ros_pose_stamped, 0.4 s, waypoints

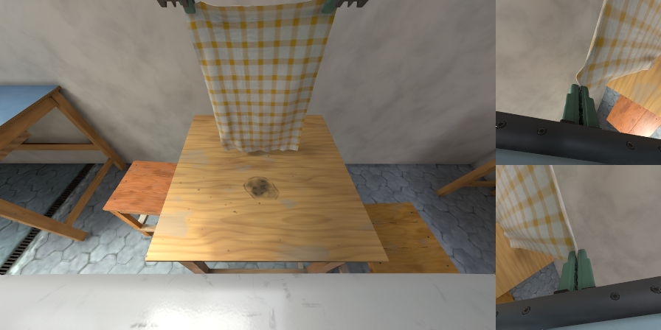R 657 -167 1246, 75 1 -66, 66 -1 75, 2. L 657 120 1245, 75 0 -66, -66 0 -75, 2. Base. Head 0 52. Camera 189 0 1305, 62 0 -78, 0 -100 0
right_pose: {position: {x: 0.6569, y: -0.1675, z: 1.2455}, orientation: {x: 0.644, y: 0.643, z: 0.297, w: 0.290}}
right_gripper: {position: 0.0019}
left_pose: {position: {x: 0.6570, y: 0.1200, z: 1.2454}, orientation: {x: -0.644, y: 0.644, z: -0.292, w: 0.294}}
left_gripper: {position: 0.0022}
base: {forward: 0.0000, left: 0.0000, turn_left: 0.000}
head: {pan: -0.001, tilt: 0.902}

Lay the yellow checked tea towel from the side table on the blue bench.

right_pose: {position: {x: 0.6658, y: -0.1711, z: 1.2425}, orientation: {x: 0.643, y: 0.642, z: 0.299, w: 0.292}}
right_gripper: {position: 0.0000}
left_pose: {position: {x: 0.6661, y: 0.1181, z: 1.2421}, orientation: {x: -0.643, y: 0.643, z: -0.294, w: 0.295}}
left_gripper: {position: 0.0050}
base: {forward: 0.0002, left: -0.0003, turn_left: 0.001}
head: {pan: -0.003, tilt: 0.900}
